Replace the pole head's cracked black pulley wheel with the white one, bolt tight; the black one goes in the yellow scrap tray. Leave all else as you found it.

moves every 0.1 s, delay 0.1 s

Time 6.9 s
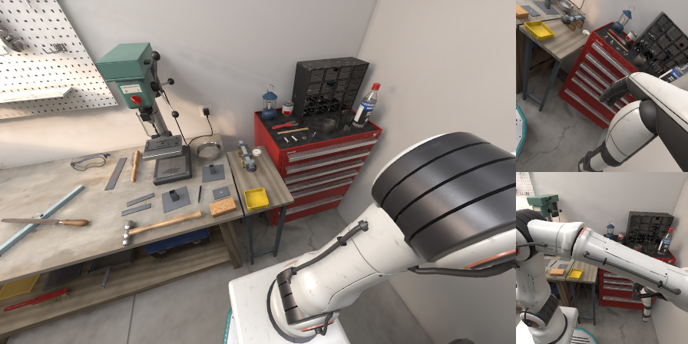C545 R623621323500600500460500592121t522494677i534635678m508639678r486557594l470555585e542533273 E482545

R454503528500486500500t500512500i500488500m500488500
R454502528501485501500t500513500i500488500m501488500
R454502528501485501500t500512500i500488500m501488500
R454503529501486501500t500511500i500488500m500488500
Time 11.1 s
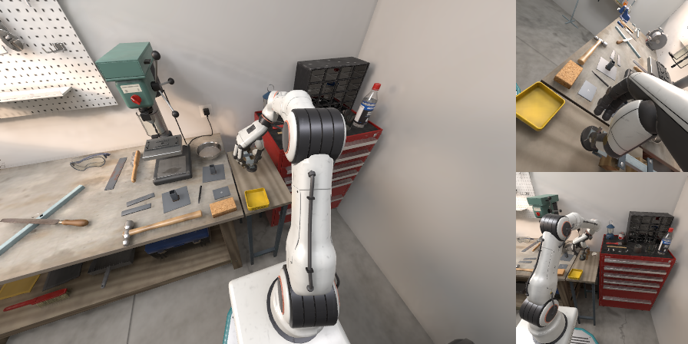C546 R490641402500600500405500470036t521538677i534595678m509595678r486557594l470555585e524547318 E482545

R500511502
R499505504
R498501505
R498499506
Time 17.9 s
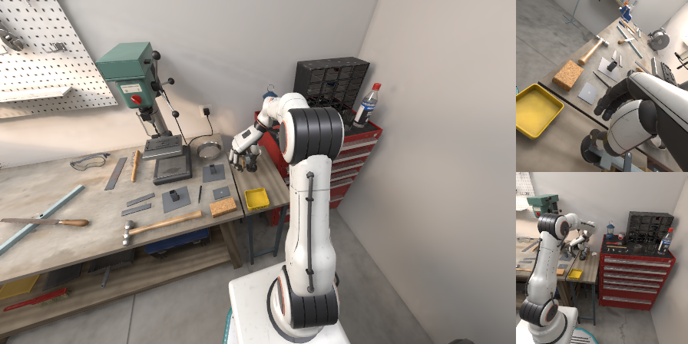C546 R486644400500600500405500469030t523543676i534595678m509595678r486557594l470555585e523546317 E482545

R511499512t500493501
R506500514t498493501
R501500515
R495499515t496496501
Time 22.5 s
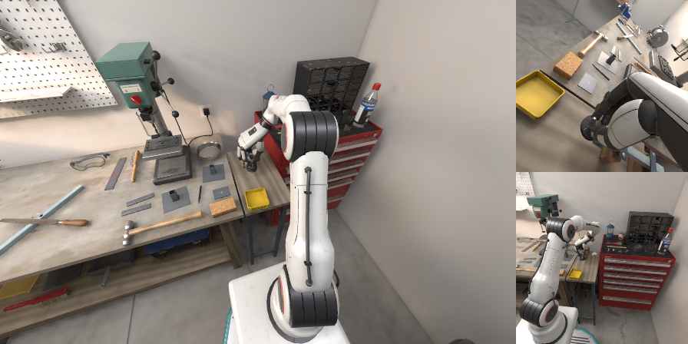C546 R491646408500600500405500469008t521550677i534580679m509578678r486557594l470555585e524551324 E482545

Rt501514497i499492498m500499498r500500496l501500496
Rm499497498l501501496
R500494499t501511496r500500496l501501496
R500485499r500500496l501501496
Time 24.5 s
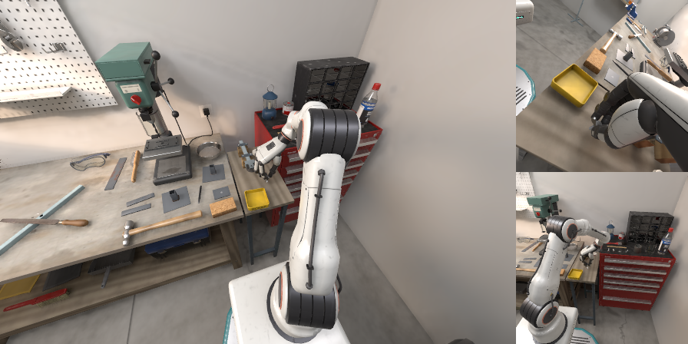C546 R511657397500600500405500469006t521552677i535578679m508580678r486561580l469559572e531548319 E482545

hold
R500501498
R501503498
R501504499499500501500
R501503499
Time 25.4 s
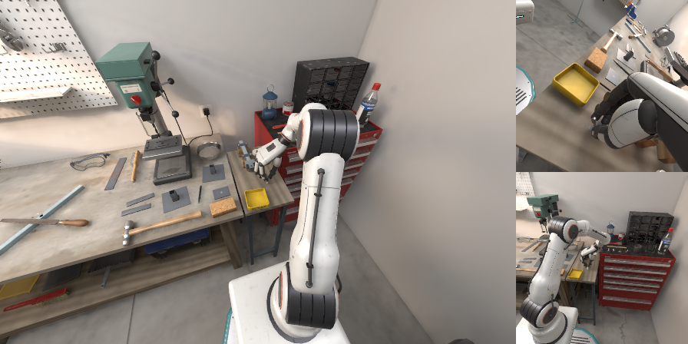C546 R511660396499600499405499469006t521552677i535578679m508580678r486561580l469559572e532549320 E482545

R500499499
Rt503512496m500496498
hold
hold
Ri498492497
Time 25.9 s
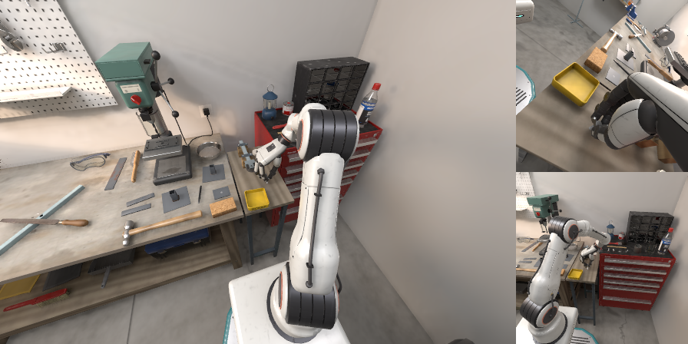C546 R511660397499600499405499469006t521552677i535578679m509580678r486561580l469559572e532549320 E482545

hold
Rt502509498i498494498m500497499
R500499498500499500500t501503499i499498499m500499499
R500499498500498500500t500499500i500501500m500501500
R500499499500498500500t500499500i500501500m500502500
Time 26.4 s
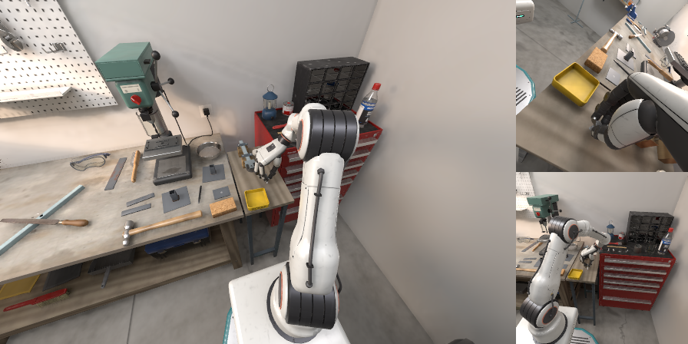C546 R511660396499600499405499469007t521551677i534579679m509580678r486561580l469559572e532549320 E482545

R501499500500498500500t500499500i500502500m500502500
R501499499500498500500t500498500i500502500m500503500
R500498499500498500500t500495500i500507500m500505500r500499502l500499502
R500489499t500490499i500512499m500510500r500498506
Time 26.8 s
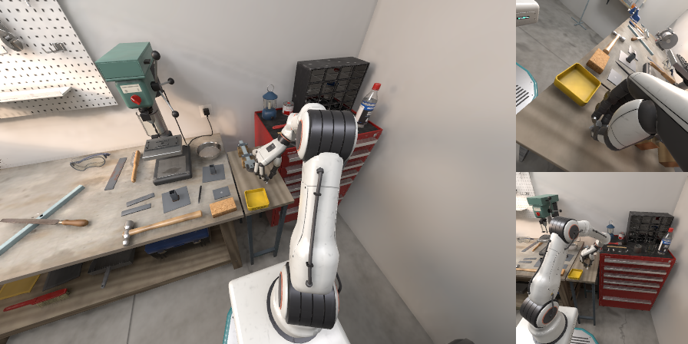C546 R511660396499600499406499466011t521549677i535581679m509582678r486561580l469559572e532549321 E482545

R499480499501499499500t500487499i499515499m500514500r500498505l501498507
R497477498501498499500t500484500i499516500m500517501r500498509l501499505
R491480495500498500500t500483500i500516500m500517500
R477489491500496500500t500487500i500513500m500513500r500499506l501498504
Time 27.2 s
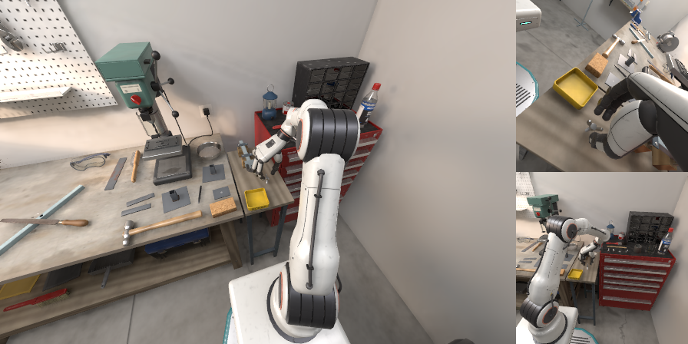C546 R511653396500600500407500463042t521535676i534598678m509598678r486558587l469557579e531547319 E482545

R463497489500494500500l501498504
R464502503r500500502l501499504
R473502521500498500500
R483502529
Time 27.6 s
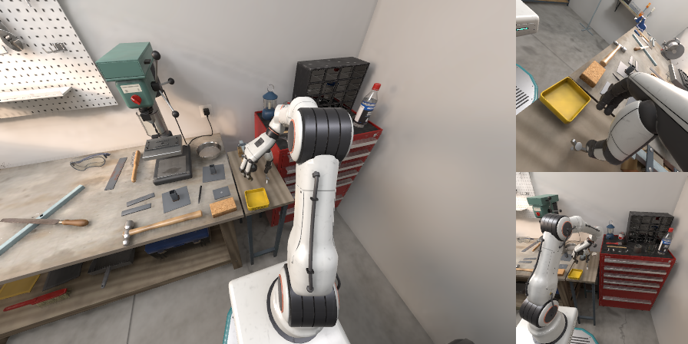C545 R498651395501600500409501457067t521522676i534611678m509611678r486557593l470555583e526547318 E482545

R490501526l500500501
R495500519
R497499512
R499499506
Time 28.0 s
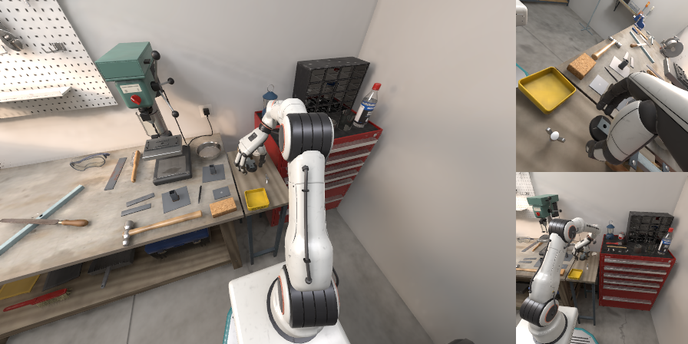C546 R492652406501600499410500456068t521522676i534611678m509611678r486557594l470555585e524554327 E482545

hold
hold
hold
hold
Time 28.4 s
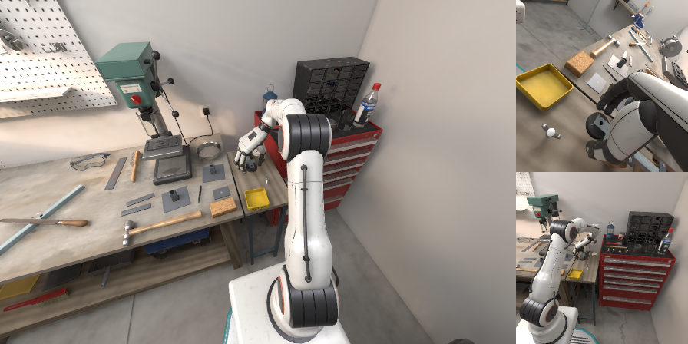C546 R492652407500600500410500457068t521522676i534611678m509611678r486557594l470555585e524555328 E482545

hold
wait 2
Rt501502500i500498500m500498500
Rt501507500i500493500m500493500
Rt500512500i500488500m500488500
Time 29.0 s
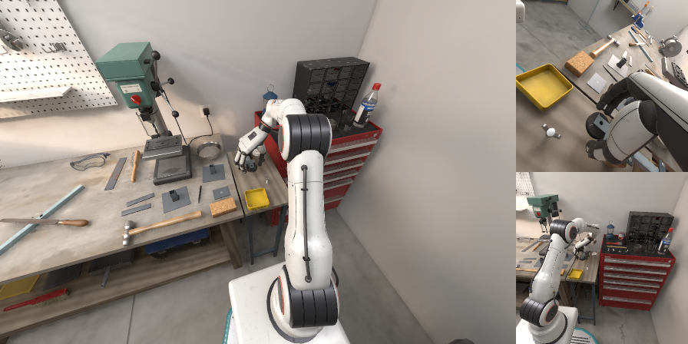C546 R492651407500600500410500457067t521522676i534611678m509611678r486557594l470555585e524555328 E482545

Rt500511500i500488500m500488500
Rt500510500i500488500m500488500
Rt500502499i500500499m500499499
Rt501508498i499499499m500498498r500501496l501501497
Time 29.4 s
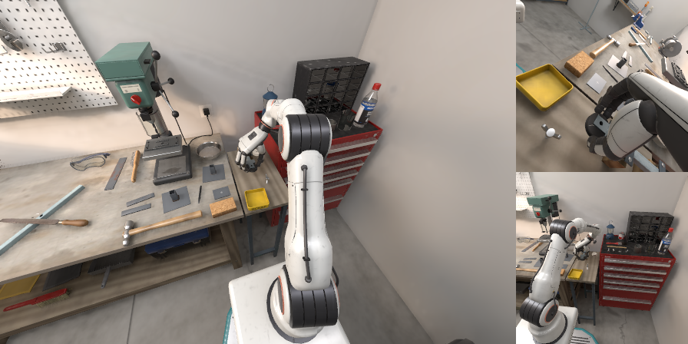C546 R492651407500600500410500457048t521530677i534599679m509600679r486557594l470555585e524555328 E482545

Rt501515497i499496498m500495497r500500496l501501496
Rt501513498i499494499r500500496
R503499491t501514498i499492499m500492498r500500496l501501496
R506499481r500500496
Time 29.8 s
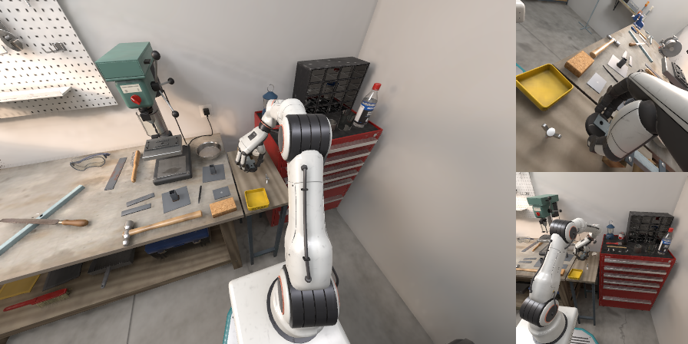C546 R492652407500600500410500457048t522531676i534600678m509601678r486557590l470556581e524555328 E482545

R507499476r500501496l500501497
R507500476t501515497r500501496l500501497
R506500478500505500500
R505500479499512500500r499501496l500501497
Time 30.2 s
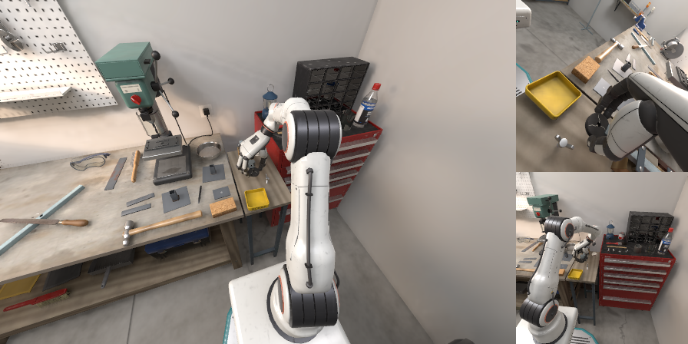C546 R494652399500600501410500457048t522531677i534600678m509600678r486558584l470558577e525549321 E482545

R504500479499516500500
R503500480500518500500r499501497l500501498
R503500481500518500500
R503500481500517501500r500502499l500501499
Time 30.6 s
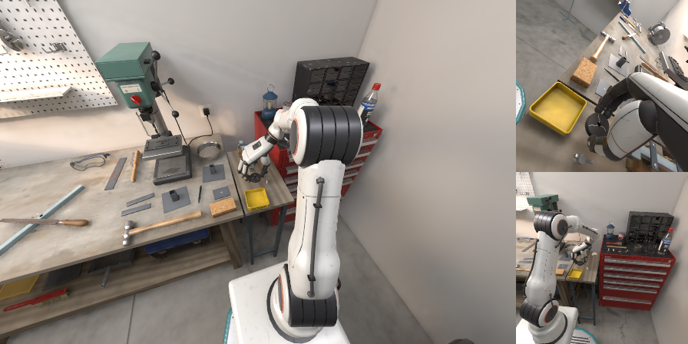C546 R496652390501600500402500478048t522531677i534600678m509600678r486559581l469559573e526541309 E482545

R502500481500517501500
R502500481500517500500
R503500481500517500500
R503500481501517500500
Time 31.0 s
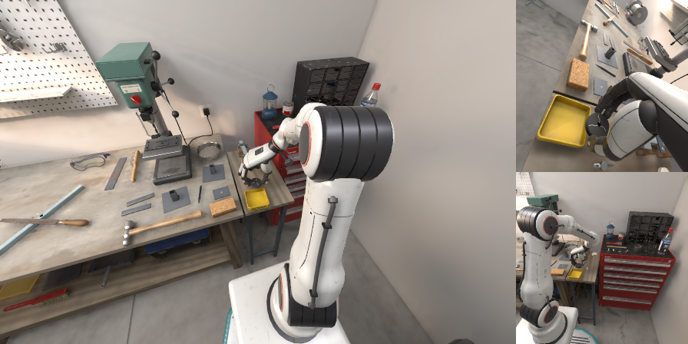C546 R497653382500600499400500505048t522531677i534600678m509600678r486560580l469560573e527536296 E482545

R503501481501517500500
R502501481500517500500
R502500481500517500500
R502500481500516500500
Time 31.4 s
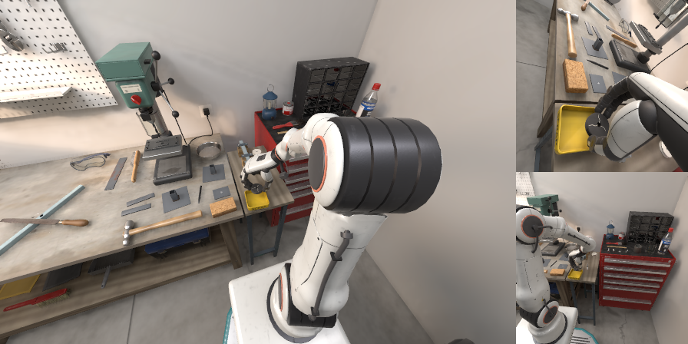C545 R498653374500600500405500532048t522531677i534600678m509600678r486561580l469560573e527533282 E482545

R502505486500512500500
R501509493500506499500
R501509497500502499500
R500506499
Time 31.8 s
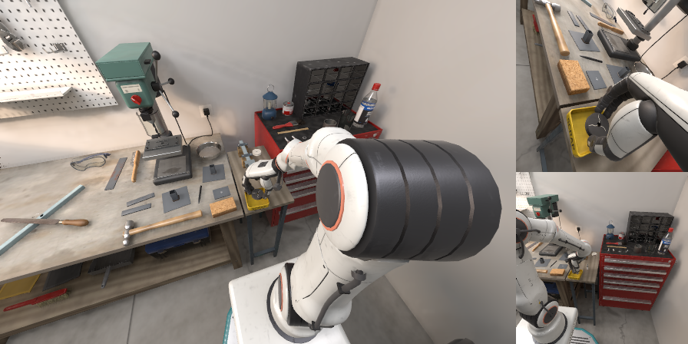C545 R499655368500600500413500549048t522531677i534600678m509600678r486561580l469560573e527532272 E482545

R500503500
hold
hold
hold
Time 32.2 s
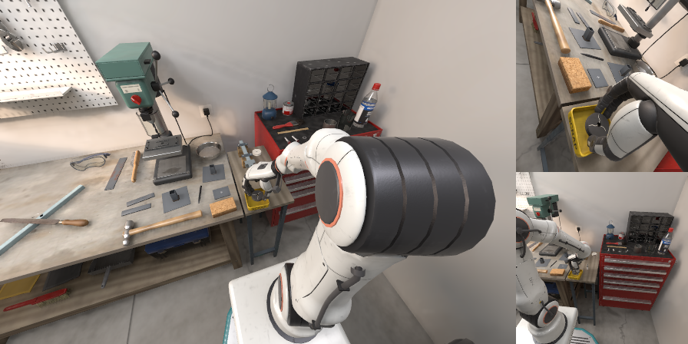C545 R499657368500600500413500550048t522531677i534600678m509600678r486561580l469560573e527532273 E482545

R501501499501500501500
R501503499502500503500
R501505500502500504500
R501505500502500503500
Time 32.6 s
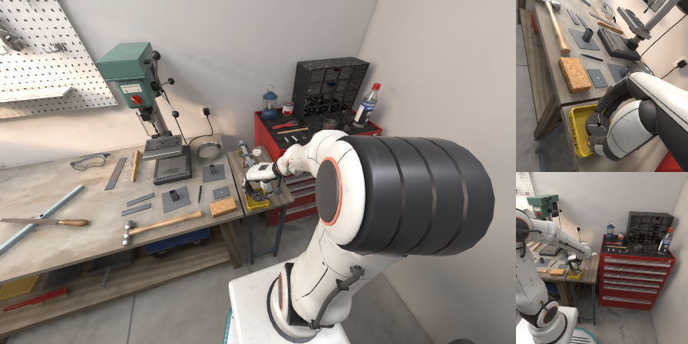C545 R499658368498600501413497550048t522531677i534600678m509600678r486561580l469560573e527532273 E482545

R501505499502500503500
R501506499502500503500
R501506499501500503500
R501505500501500503500
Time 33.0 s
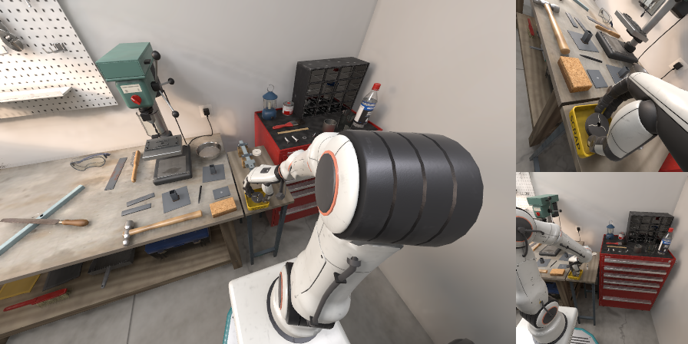C545 R499661368493600504413492549048t522531677i534600678m509600678r486561580l469560573e527532275 E482545

R501505500502500503500
R501505499
R500505499
R500505500
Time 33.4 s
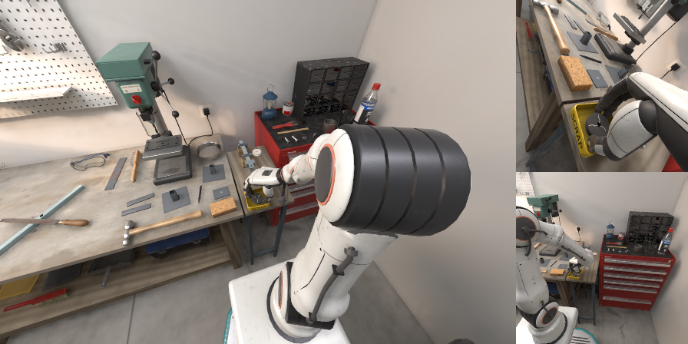C545 R499663368490599506414488549048t522531677i534600678m509600678r486561580l469560573e528532278 E482545

R500503500
R500500500
R500500499
hold
hold
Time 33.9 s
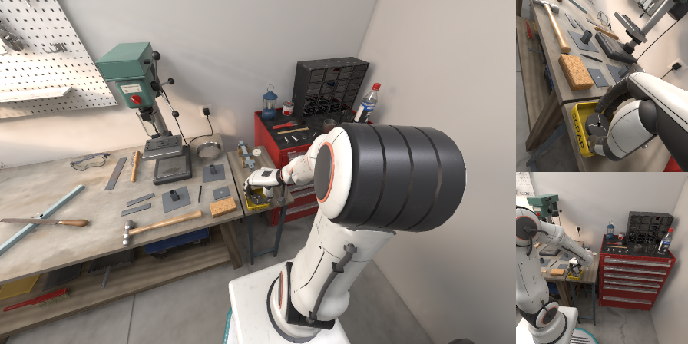C545 R499664368490599506414489549048t522531676i534600678m509601678r486561580l469560573e528532279 E482545

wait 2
Rt500513497r500501499
Rt500506499i500497499m500497499
Rt500499500i500501500m500501500r500499500
Rr500499500
Rt500498500i500502500m500501500
R501500500t500498500i500502500m500502500
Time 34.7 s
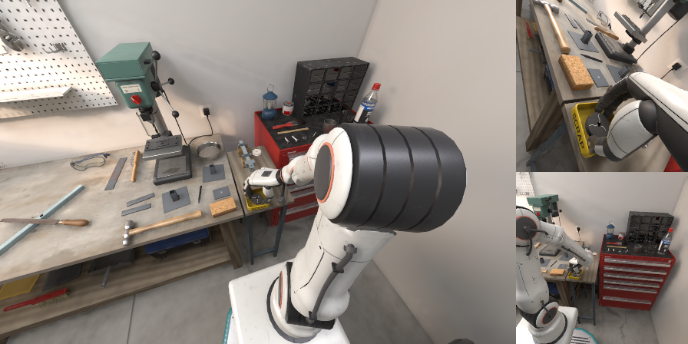C545 R499664368490599506414489549050t521530676i534601678m509602678r486560580l469560572e528532279 E482545

Rt500497500i500503500m500503500
Rt500496500
R500499500t500496500
R500489500499500498500
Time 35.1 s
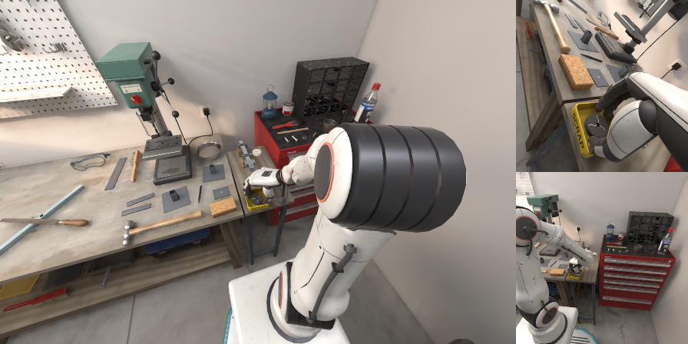C545 R499664368490599506414489549055t522529676i534605678m509605678r486560580l469560572e528532279 E482545

R499475501497500495500t500497501
R500469508496501493500t500501501i500501500r500498503l501497503
R502471517496502494500t500502500r500498509l500498504
R505476530498503497500i499500500r500498507l501497508
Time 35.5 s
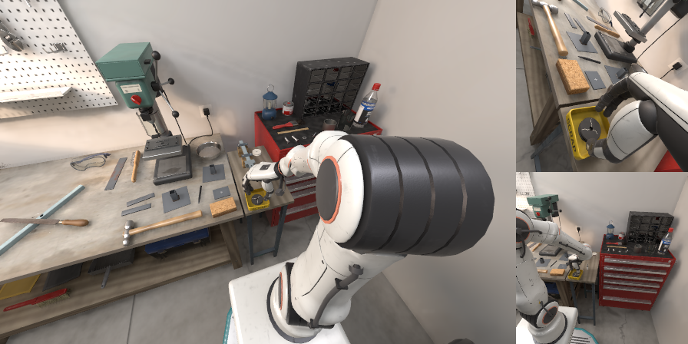C545 R499656369496600502414496550059t521525677i534605678m509605678r486559580l469559573e527532273 E482545

R508481543499504499500l500499505
R510484549500505500500r500500503
R510485551500506500500r500500503l501500502
R510484550501506500500r500500503l501500502
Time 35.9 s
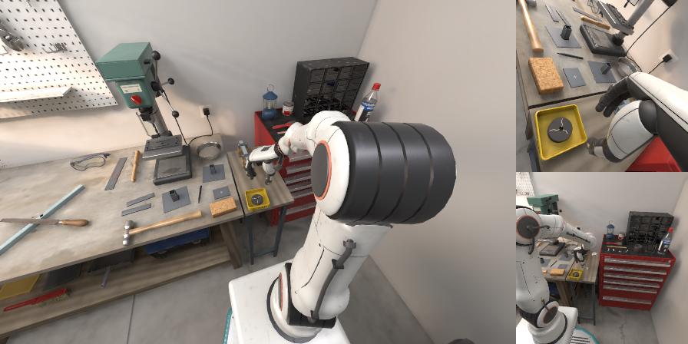C546 R502647386499600500417500555057t522527676i533605678m509605678r486557588l469556580e527533282 E482545

R510484550501505500500r500500503l501500502
R509486550501505500500r500500503l500500502
R507489551502505500500l500500502
R500496550502504500500l500499502
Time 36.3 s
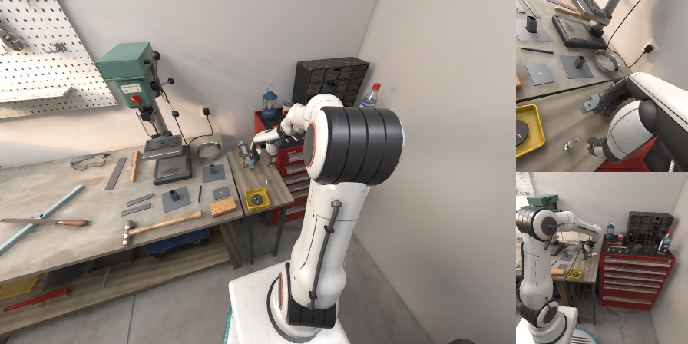C546 R507641409499600498421500562057t522527676i533605678m509605678r486557592l470556583e529537298 E482545

R493504550l501499501
R487510549
R486512549
R486512550
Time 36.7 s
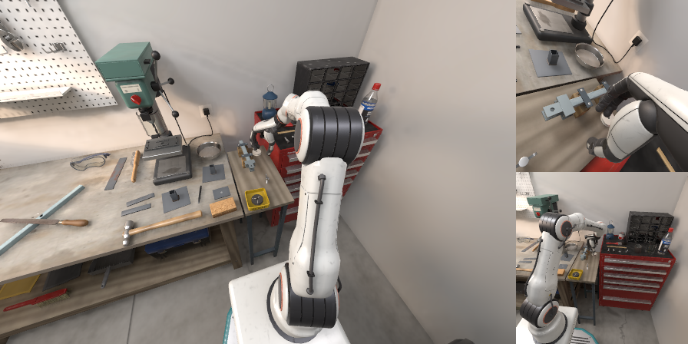C546 R505642431499600498424501564057t522527676i533605678m509605678r486557593l470555585e529545316 E482545

R487513550
R488518543
R490525533
R494527519
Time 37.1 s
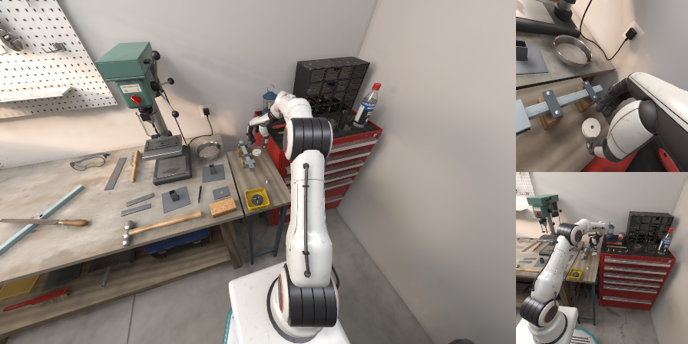C546 R499649452500600498424501564057t522527676i533605678m509606678r486557593l470555585e527562335 E482545

R497524507
R499516500
R500509499
R501504499
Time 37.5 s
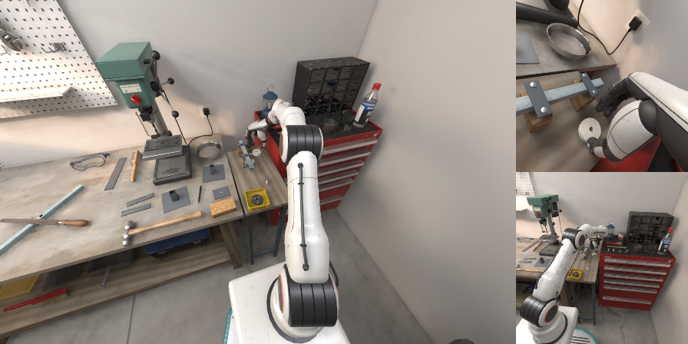C546 R497659458499600499424500564057t522527676i533605678m509606678r486557593l470555585e526568340 E482545

hold
hold
Rt500499500i500501500m500501500
R500501499t500494500i500506500m500506500
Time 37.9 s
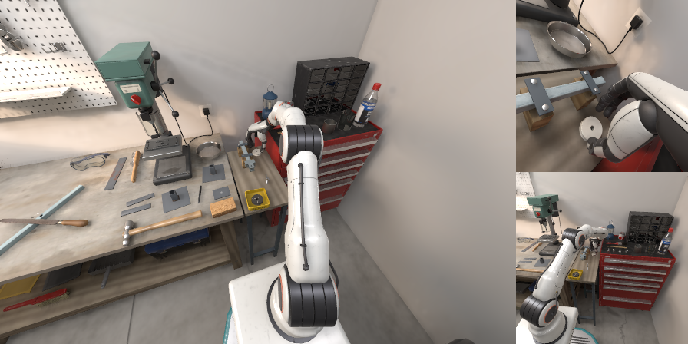C546 R498661458499600500424499565057t522527676i533605678m509606678r486557593l470555585e527568340 E482545

R500503499
R500504498t500496500
R500504498
R501504498
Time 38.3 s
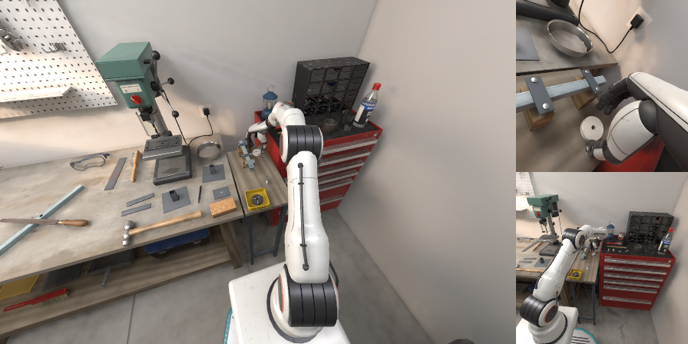C546 R498662458499600500424499565068t521522676i533611678m509611678r486557593l470555585e526569340 E482545

R501504499
R501504499
R500503498
R500503498
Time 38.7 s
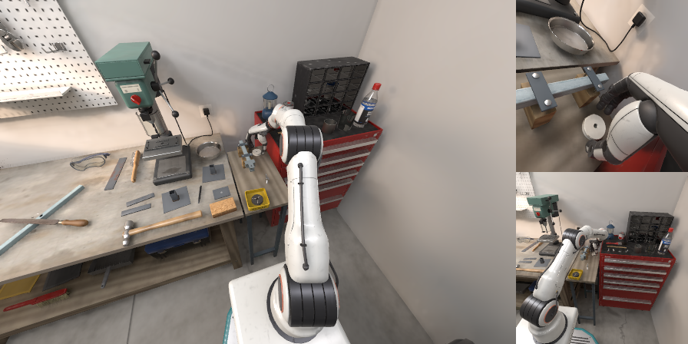C546 R498664457499600500424499564068t521522676i533611678m509611678r486557593l470555585e527569341 E482545

R500503499
R500503499
R500502499
R501501499
